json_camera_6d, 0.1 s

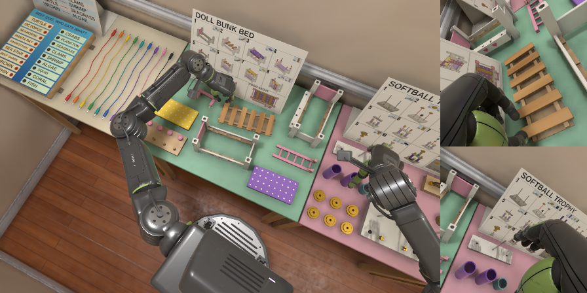R 379 54 756, 1 31 95, 60 -76 25, 96, tips 15 -12 123, 21 106 124, 4 106 125, -13 107 122, -28 104 102. L 13 -179 1091, 1 31 95, -98 -19 7, 7, tips 16 -31 123, 16 -61 123, 6 -43 72, -10 -40 65, -21 -39 58. Base. Camera 1829, -1 -31 -95
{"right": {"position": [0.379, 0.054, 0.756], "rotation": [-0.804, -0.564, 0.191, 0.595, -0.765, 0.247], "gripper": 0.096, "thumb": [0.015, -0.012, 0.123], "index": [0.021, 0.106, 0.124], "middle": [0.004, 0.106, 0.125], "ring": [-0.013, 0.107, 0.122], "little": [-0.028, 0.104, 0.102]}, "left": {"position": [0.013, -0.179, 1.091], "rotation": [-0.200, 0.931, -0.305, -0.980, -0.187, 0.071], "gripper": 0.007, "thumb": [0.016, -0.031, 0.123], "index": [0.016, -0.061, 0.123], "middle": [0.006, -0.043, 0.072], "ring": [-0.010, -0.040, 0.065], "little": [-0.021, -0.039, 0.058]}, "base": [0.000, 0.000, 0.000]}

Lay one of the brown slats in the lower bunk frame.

{"right": {"position": [0.379, 0.055, 0.756], "rotation": [-0.804, -0.564, 0.190, 0.595, -0.765, 0.246], "gripper": 0.096, "thumb": [0.015, -0.012, 0.123], "index": [0.021, 0.106, 0.124], "middle": [0.004, 0.106, 0.125], "ring": [-0.013, 0.107, 0.122], "little": [-0.028, 0.104, 0.102]}, "left": {"position": [0.011, -0.176, 1.111], "rotation": [-0.285, 0.910, -0.301, -0.959, -0.270, 0.090], "gripper": 0.013, "thumb": [0.015, -0.026, 0.125], "index": [0.015, -0.068, 0.125], "middle": [0.006, -0.043, 0.074], "ring": [-0.010, -0.040, 0.067], "little": [-0.021, -0.039, 0.060]}, "base": [0.000, 0.000, 0.000]}
